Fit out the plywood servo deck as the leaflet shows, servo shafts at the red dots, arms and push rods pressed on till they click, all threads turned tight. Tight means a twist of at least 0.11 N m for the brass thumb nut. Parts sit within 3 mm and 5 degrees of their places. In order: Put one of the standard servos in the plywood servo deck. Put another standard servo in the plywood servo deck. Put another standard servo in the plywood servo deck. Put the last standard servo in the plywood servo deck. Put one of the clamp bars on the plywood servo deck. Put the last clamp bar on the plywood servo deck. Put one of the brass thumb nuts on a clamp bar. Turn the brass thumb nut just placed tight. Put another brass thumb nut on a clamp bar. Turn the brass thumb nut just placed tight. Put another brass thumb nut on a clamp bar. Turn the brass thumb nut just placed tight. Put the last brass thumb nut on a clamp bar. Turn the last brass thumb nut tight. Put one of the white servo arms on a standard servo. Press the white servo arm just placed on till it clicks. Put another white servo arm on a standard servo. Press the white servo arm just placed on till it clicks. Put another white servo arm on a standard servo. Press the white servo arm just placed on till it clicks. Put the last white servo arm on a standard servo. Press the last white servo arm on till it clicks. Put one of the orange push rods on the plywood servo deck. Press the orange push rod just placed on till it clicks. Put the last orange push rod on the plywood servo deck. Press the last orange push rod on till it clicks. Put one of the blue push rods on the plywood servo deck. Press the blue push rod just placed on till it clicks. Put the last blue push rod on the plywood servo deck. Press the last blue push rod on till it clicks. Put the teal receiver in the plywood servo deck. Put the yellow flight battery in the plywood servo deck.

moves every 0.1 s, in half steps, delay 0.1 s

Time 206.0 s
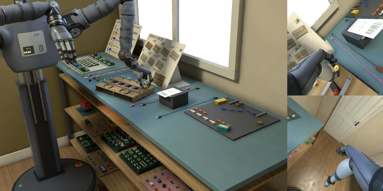C523 R421590584500600499553500415096t515488623i521606624m504606625r487607622l472604602e344542555 L499666683499600500407500463018t515470625i524437626m507436625r490458556l478458551e479542697

L500500500500406500500t500503500m500498500e511520486
L500502500499396502500i500498500r500500501l500500501
L501500498500396500500t500501500r500500503
L498500499502396501500i500499500m500499500r500501503l501502505
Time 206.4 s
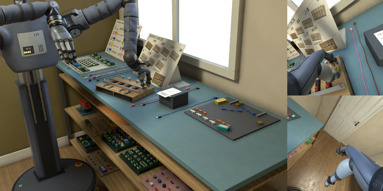C523 R420590584500600499553500415096t515488623i521606624m504606625r487607622l472604602e344542555 L500666683500600500452500412024t515473625i524434625m507434625r490458557l478458552e481546695

L498500499499396502500r500501507l500501503
L500500500499396502500l501503504e507536519
L502500501499396502500l501502503
L500500500500396500500r500500502l501501503
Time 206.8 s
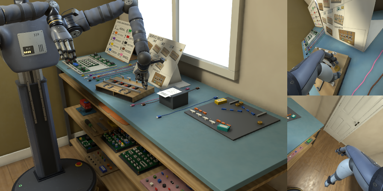C523 R420590584500600499553500415096t515488623i521606624m504606625r487607622l472604602e344542555 L500665682500600500527500404025t515473624i524433625m507433625r490459564l478461556e483554698

L500500500500398500500r500500502
L499500502500398500500
L499500502499396502500l500500501
L500500500498396499500
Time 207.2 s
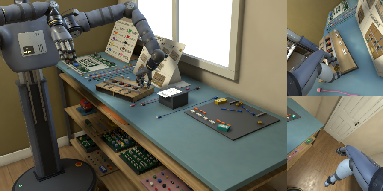C523 R421590584500600499553500415096t515488623i521606624m504606625r487607622l472604602e344542555 L500665683500600500586500450025t515473624i524433625m507433625r490459566l479461559e483561705

L499500502498398499500e482512552
L497500501500398500500
L499500502500398500500
L500500500500398500500
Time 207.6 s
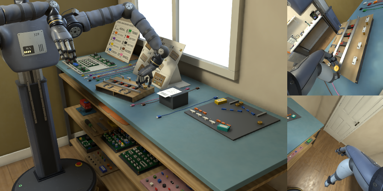C523 R421590584500600499553500415096t515488623i521606624m504606625r487607622l472604602e344542555 L500666683500600500597500524025t515473624i524433625m507433625r490459566l479462559e480563715

L500500500498398499500
L499500502498396499500
L498498503500396500500
L499498502500398500500
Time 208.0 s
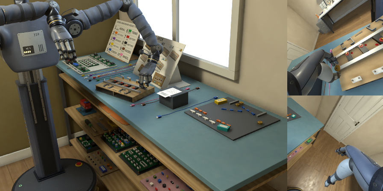C523 R421590584500600500553500415096t515488623i521606624m504606625r487607622l472604602e344542555 L500666683500600500552500585025t515473625i524433625m507433625r490459566l479462559e476554717

L497500501500408500500
L497502501500434500500
L498502499501462498500
hold
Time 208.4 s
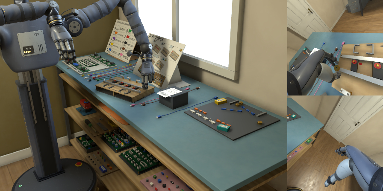C523 R420590584500600499553500415096t515488623i521606624m504606625r487607622l472604602e344542555 L499666683499600500496500600025t515473624i524433625m507433625r490459566l479462559e471548722

hold
L498500499498500499500
hold
hold
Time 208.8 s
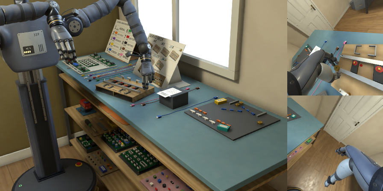C523 R421590584500600499553500415096t515488623i521606624m504606625r487607622l472604602e344542555 L499666683500600500492500600025t515473625i524433625m507433625r490459566l479462559e470547724

L500498500500502500500t500495500i500505500m500505500
L500500500500504500500
L500500500500504500500t500495500i500505500
L500500500500504500500t500495500i500505500m500505500
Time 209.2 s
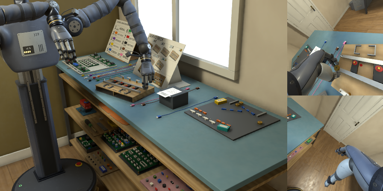C523 R420590584500600499553500415096t515488623i521606624m504606625r487607622l472604602e344542555 L499666683500600500494500600017t515470625i524437625m507437625r490459566l479462559e470547724

Lt500500499i500506500m500505500
L500500500500504500500t500496498i499502499m499501499
Lt501488497i498505498m499504498r500500498l500499499
L499500502500504500500t502481494i498507496m499506496r500500497l501500497
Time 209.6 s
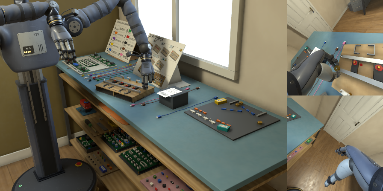C523 R420590584500600499553500415096t515488623i521606624m504606625r487607622l472604602e344542555 L500666683500600500496500600016t515470624i524439626m507439626r490459566l479462559e471547723

L500498500500510500500t502480494i499509497m500507497l501499497
L501498498500522500500i499510497m500508497r500500497
L499498497500556500500t501482494r500500497l501499498
L498498496500588500500l500500498
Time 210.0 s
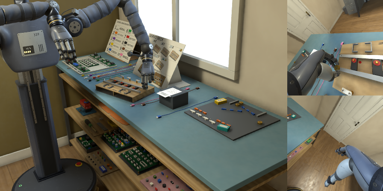C523 R421590584500600499553500415096t515488623i521606624m504606625r487607622l472604602e344542555 L500666683501600500510500599013t516467624i524438626m506439625r490459562l479461556e472548722

L498500499500602500500t500484495m500506498r500500497l500500498
L498500499502606501500t501482494m500506497l500500498
L497498501502606501500r500499497l500499498e521544480
L497498501500606500500l500499498
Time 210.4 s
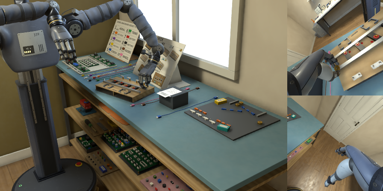C523 R421590584500600499553500415096t515488623i521606624m504606625r487607622l472604602e344542555 L500666683501600500576500565013t515468624i524439626m506440625r490459559l479460553e477555717

L497500501500606500500r500499498
L497500501502604501500e510548495
L499498502502604501500r499499498l500499499
L499498502500604500500e517502461
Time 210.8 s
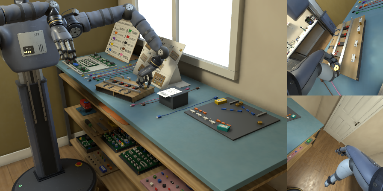C523 R421590584500600499553500415096t515488623i521606624m504606625r487607622l472604602e344542555 L500666682500600499600500493013t515468624i524439625m506440625r490458557l478459552e480565715

L499498502500606500500
L497498501501606498500
L499498502500606500500
L499498502500606500500
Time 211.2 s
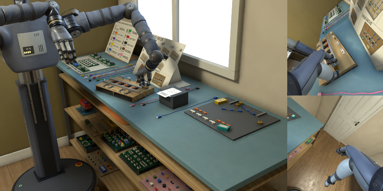C523 R421590583500600500553500415096t515488623i521606624m504606625r487607622l472604602e344542555 L500666682500600500566500425013t515468624i524439625m506440625r490458556l478458551e483562706

L499498502500606500500
L499498502500606500500
L501498503500606500500
L501498503500606500500
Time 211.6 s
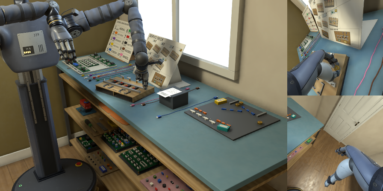C523 R420590584500600499553500415096t515488623i521606624m504606625r487607622l472604602e344542555 L499666682499600500493500400013t515468624i524439625m506440625r490458556l478458551e483555701

L501498503500604500500
L501498503500604500500
L501498503498606499500e487462494
L501498503498602499500
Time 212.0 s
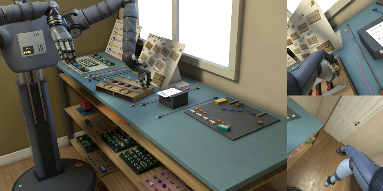C523 R420590584500600499553500415096t515488623i521606624m504606625r487607622l472604602e344542555 L499666682499600500425500434013t515468624i524440625m506440624r490458556l478458551e481547698

L501498503500576500500
L501498503500546500500
L499498502500522500500
hold
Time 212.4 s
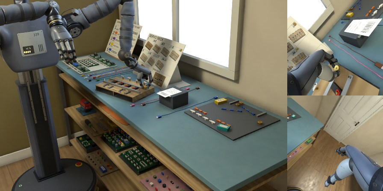C523 R420590584500600499553500415096t515488623i521606624m504606625r487607622l472604602e344542555 L499666683500600500403500475013t515468624i524440625m506440624r490458556l478458551e479543700

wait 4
L502498501
hold
hold
L502496501500498500500t501490497i499505498m500503499
L500496500500496500500t499500500i500501500m500501500
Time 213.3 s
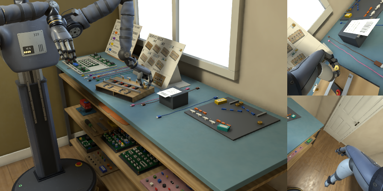C523 R420590584500600499553500415096t515488623i521606624m504606625r487607622l472604602e344542555 L499666683500600500402500478013t515468624i524440625m506440624r490458556l478458551e478542700

L500496500500486500500t500501500i500499500m500498500
L500496500500470500500t500502500i500497500m500497500e503502488
L500498500500442500500t500503500i500496500m500496500
L500498500500414500500t500504500i500494500m500496500r500501502l500501501e510518483
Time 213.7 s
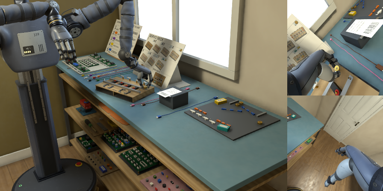C523 R421590584500600499553500415096t515488623i521606624m504606625r487607622l472604602e344542555 L499666683500600500406500467018t515471625i524438626m507438625r490458556l478458551e479542699

L500500500500402500500t500503499m500496500r501503503l501503503
L498502499500400500500t500501500i499498500r500501506l501502505
L498502499500400500500r500501504e512538507
L499500502499400502500t500499500r500500503l500500502
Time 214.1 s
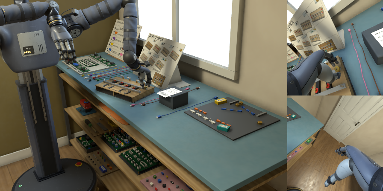C523 R420590584500600499553500415096t515488623i521606624m504606625r487607622l472604602e344542555 L500665683500600500440500420026t515474624i524433626m507434625r490460558l478460553e481548698

L500500500499400502500r500500502l500500502
L498500499499400502500r500500502
L500500500501400503500r500500502
L499500502500400500500r500500502l501500502
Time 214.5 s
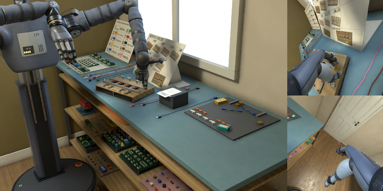C523 R420590584500600499553500415096t515488623i521606624m504606625r487607622l472604602e344542555 L500665682500600499519499402025t515474624i523433626m507433625r490460563l478461557e483556701

L499500502500400500500r500500502
L500500500499400502500r500500502
L501500503499400502500l500500501
L499500502498402499500
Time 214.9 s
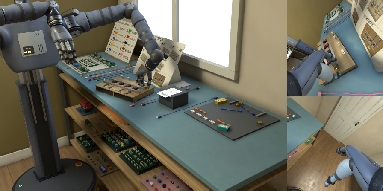C523 R420590584500600499553500415096t515488623i521606624m504606625r487607622l472604602e344542555 L500665683500600500581500441025t515474624i523433626m507433625r490460565l479461559e483563707

L499500502500402500500e483508543
L498500499500402500500
L500500500500400500500
L498500499500400500500
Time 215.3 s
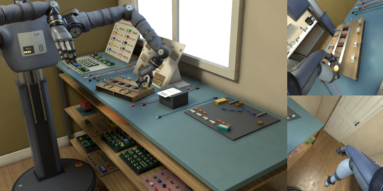C523 R421590584500600499553500415096t515488623i521606624m504606625r487607622l472604602e344542555 L500665683500600500600500502025t515474624i523433626m507433625r490460566l479461559e479564716

L499500502500400500500
L499500502498402499500
L499498502498402499500
L499498502500406500500
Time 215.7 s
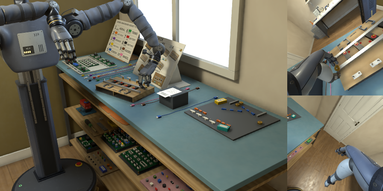C523 R420590584500600499553500415096t515488623i521606624m504606625r487607622l472604602e344542555 L500666683500600500565500576025t515474624i523433626m507433625r490460566l479461559e476555718

L497500501501428498500
L497502501501454498500
L498502499500478500500
hold
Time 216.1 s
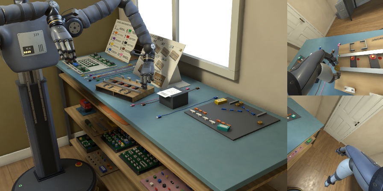C523 R420590584500600499553500415096t515488623i521606624m504606625r487607622l472604602e344542555 L500666683500600500516499599025t515474624i523433626m507433625r490460566l479461559e473548721

hold
hold
hold
hold
hold
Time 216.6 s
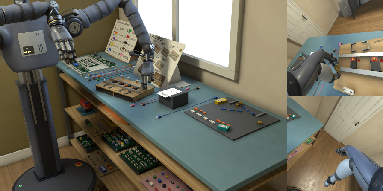C523 R420590584500600499553500415096t515488623i521606624m504606625r487607622l472604602e344542555 L500666683500600500514500599025t515474624i523433626m507433625r490460566l479461559e472548721

L499500497
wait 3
Lt500495500i500506500m500504501
hold
Li500506500m500505500
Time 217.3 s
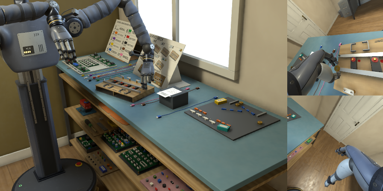C523 R420590584500600499553500415096t515488623i521606624m504606625r487607622l472604602e344542555 L500666683500600500514500599024t515473624i524434626m507434625r490460566l479461559e472549721

Lt500496500i500506500m500506500
Lt500501500i500502500m500506500
Lt500496499i500503499m500502499
Lt501487496i499506497m499505497r500499498l500500498
Lt502482494i499508497m499506496r500500497l501500497
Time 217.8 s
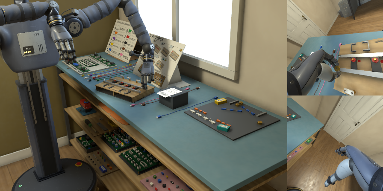C523 R420590584500600499553500415096t515488623i521606624m504606625r487607622l472604602e344542555 L499666682500600500514500599016t515471625i524440626m507439626r490460566l479461559e472548721

L499500502500508500500
L500498500500520500500t501484495i498509497m500508497r500500497l501499497
L498498499500546500500t501484495r500500497
L498498499500578500500l500500498
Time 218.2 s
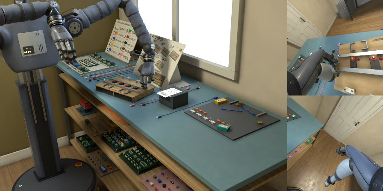C523 R421590584500600499553500415096t515488623i521606624m504606625r487607622l472604602e344542555 L500666683500600500520500598012t515468624i524440625m506439625r490460563l479461556e473549720

L498500499500598500500t501483495r500500497l500500498
L498500499500604500500t502482494i498510497m500508496l500500498
L498498499500606500500t502479493m499509496r500499497l500499498
L498498499500606500500t502477492i498511496l500499498e515550490
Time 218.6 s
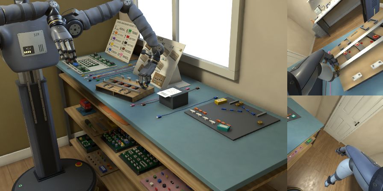C523 R421590584500600499553500415096t515488623i521606624m504606625r487607622l472604602e344542555 L499666682501600499576500565012t515468624i524441625m506440625r490460559l479460553e477557717

L498500499502604501500r500499498
L498500499502598501500m500509496l500499499
L500498500500594500500r500499499l500499499e509524485
L499498502500598500500
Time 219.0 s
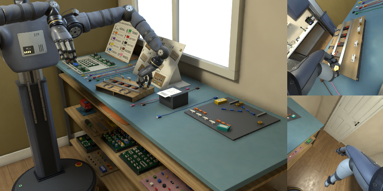C523 R421590584500600499553500415096t515488623i521606624m504606625r487607622l472604602e344542555 L500666683500600500600500494012t515468624i524441625m505440625r490459557l478459552e479568717

L498500499500604500500
L498500499500606500500m500510495r499499499
L497498501500606500500t502482493i498510496m500508496
L499498502500606500500
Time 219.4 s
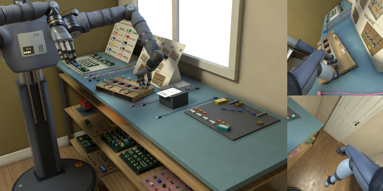C523 R420590584500600499553500415096t515488623i521606624m504606625r487607622l472604602e344542555 L500666682500600500569500427012t515467624i524441625m506440625r490458556l478458551e483564707

L499498502500604500500
L500498500501604498500t500481493i498510497
L500498500501596498500
L500498500500570500500t497480493r500499500
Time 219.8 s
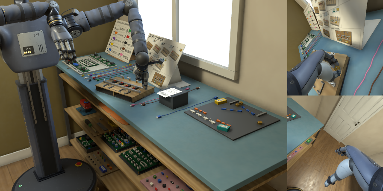C523 R420590584500600499553500415096t515488623i521606624m504606625r487607622l472604602e344542555 L499666683500600500498500400012t518468624i524440625m505441624r490458556l478458551e482556703

L500498500500542500500t495478492i498513495
L500498500500518500500t493478492
hold
Lt492479492
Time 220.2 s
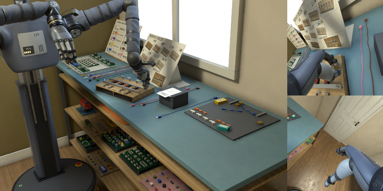C523 R421590584500600499553500415096t515488623i521606624m504606625r487607622l472604602e344542555 L499666682499600500462500407011t521467624i524440626m505441624r490457556l478458551e482552702

hold
hold
L499498502500514500500t491479492m501508497
L499498502500526500500
L497498501500532500500
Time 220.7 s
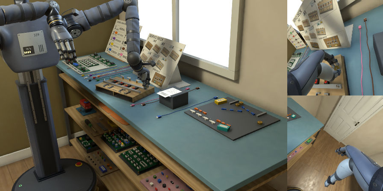C523 R421590584500600499553500415096t515488623i521606624m504606625r487607622l472604602e344542555 L500666682499600500459500409010t520467624i524441625m505441625r490457556l478458551e481552702

L499498502500530500500t490479491i498511496
L499498502500518500500
hold
hold
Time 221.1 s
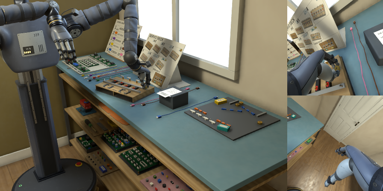C523 R420590584500600499553500415096t515488623i521606624m504606625r487607622l472604602e344542555 L499666683499600500443500418011t513468624i525441625m506441625r490457556l478458551e481549701

L500500500500514500500t498479492m500507497
L500498500500526500500
L500498500500532500500
L500500500500530500500
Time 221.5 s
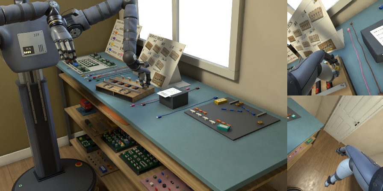C523 R420590584500600499553500415096t515488623i521606624m504606625r487607622l472604602e344542555 L499666683499600500436500423011t513468624i525441625m506441625r490457556l478458551e481548701

L500498500498520499500t499479493
hold
hold
hold
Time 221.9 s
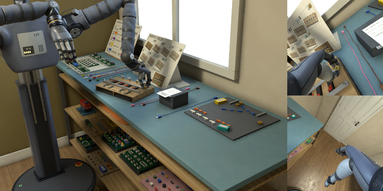C523 R420590584500600499553500415096t515488623i521606624m504606625r487607622l472604602e344542555 L499666683500600500426499433011t514468624i525440626m506441625r490457556l478458551e480547701

L503500499500512500500
L503500499500526500500
L501498498501532498500
L501498498501530498500t498478492i497513495m500506497
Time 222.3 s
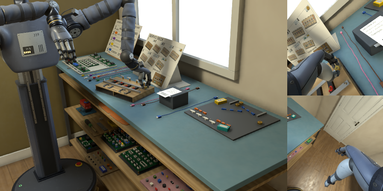C523 R420590584500600499553500415096t515488623i521606624m504606625r487607622l472604602e344542555 L499666683499600500420499440011t515468624i525440626m506442625r490457556l478458551e480546701

L503500499500520500500
hold
hold
hold
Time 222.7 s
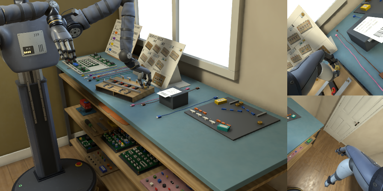C523 R420590584500600499553500415096t515488623i521606624m504606625r487607622l472604602e344542555 L499666683499600500413500451012t515468624i525439626m506442625r490457556l478458551e479545701

Lt504479492i496517494m500506497
hold
Lt505484495i497512496m500504498
Lt502495499i500504499m500501500
Lt500501500i501499500m500499500
Lt500502500i501498500m500497500
Lt500503500i500497500m500496500
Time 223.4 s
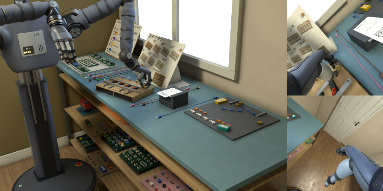C523 R420590584500600499553500415096t515488623i521606624m504606625r487607622l472604602e344542555 L499666683500600500412500452010t509467624i524439626m506443625r490457556l478458551e479545701

Lt500503500i500496500m500495500
Lt503508500i500493499m500489500r500502503l500502504
Lt505508500m500489500r500501503l500501503
Lt505505501i499496500m500493501r500502507l501502506
